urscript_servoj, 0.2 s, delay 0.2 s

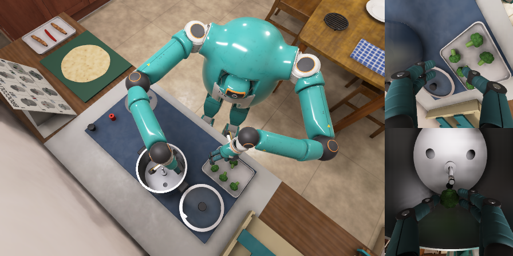R joints 91 47 -65 74 -86 95 -16, 544 -154 131, -12 7 -99, -47 -88 -1, 35, tips 0 -26 146, 12 24 147, -12 27 147. L joints 84 46 -56 110 78 -88 17, 459 37 147, 17 -22 -96, -46 85 -27, 50, tips 0 34 145, 12 -33 147, -12 -33 147. Torso joints 466. Base. Camera 731 -32 1028, -39 -10 -92, -33 94 4
servoj([1.5817, 0.8183, -1.1307, 1.2933, -1.4958, 1.6660, -0.2734]) # right
rq_move(185) # right
set_thumb([0.000, -0.026, 0.146]) # right
set_index([0.012, 0.024, 0.147]) # right
set_middle([-0.012, 0.027, 0.147]) # right
servoj([1.4606, 0.7976, -0.9735, 1.9162, 1.3681, -1.5349, 0.3006]) # left
rq_move(153) # left
set_thumb([0.000, 0.034, 0.145]) # left
set_index([0.012, -0.033, 0.147]) # left
set_middle([-0.012, -0.033, 0.147]) # left
set_torso([0.466])
set_base([0.000, 0.000, 0.0000])

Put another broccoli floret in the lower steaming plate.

servoj([1.5806, 0.8196, -1.1305, 1.2950, -1.4965, 1.6647, -0.2738]) # right
rq_move(216) # right
set_thumb([0.000, -0.020, 0.144]) # right
set_index([0.012, 0.021, 0.145]) # right
set_middle([-0.012, 0.021, 0.145]) # right
servoj([1.3934, 0.7736, -1.0103, 1.9018, 1.2609, -1.5400, 0.6485]) # left
rq_move(152) # left
set_index([0.012, -0.034, 0.147]) # left
set_middle([-0.012, -0.035, 0.147]) # left
set_base([0.000, 0.000, 0.0001])
